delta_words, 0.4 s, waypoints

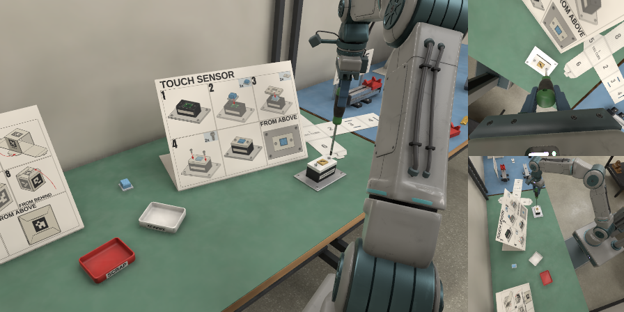R 287 400 900, 1 100 -1, 16 1 99, 31. Base. Camera 636, 1 54 84, 100 -2 0

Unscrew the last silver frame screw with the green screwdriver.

R up 2 cw 51 close 5 B500500500
